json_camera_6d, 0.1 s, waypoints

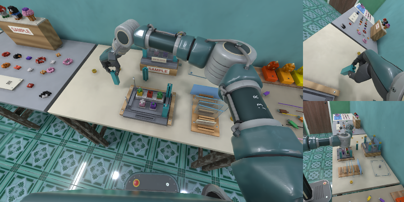R -181 -137 603, 0 54 84, -95 -25 17, 7, tips 16 30 124, 17 61 126, 6 44 64, -10 41 57, -22 41 52. Base. Head 2 57. Camera 542, 0 -55 -84
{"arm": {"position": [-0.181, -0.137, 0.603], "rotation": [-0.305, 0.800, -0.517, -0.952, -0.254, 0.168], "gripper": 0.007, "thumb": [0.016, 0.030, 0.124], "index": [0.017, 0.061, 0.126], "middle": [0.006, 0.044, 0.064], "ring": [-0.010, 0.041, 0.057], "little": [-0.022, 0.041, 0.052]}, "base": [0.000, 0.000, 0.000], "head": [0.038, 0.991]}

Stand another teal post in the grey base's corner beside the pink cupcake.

{"arm": {"position": [-0.169, -0.128, 0.576], "rotation": [-0.503, 0.726, -0.469, -0.864, -0.421, 0.275], "gripper": 0.000, "thumb": [0.018, 0.048, 0.119], "index": [0.019, 0.044, 0.119], "middle": [0.006, 0.045, 0.063], "ring": [-0.010, 0.043, 0.056], "little": [-0.022, 0.042, 0.051]}, "base": [0.000, 0.000, 0.000], "head": [0.036, 0.991]}
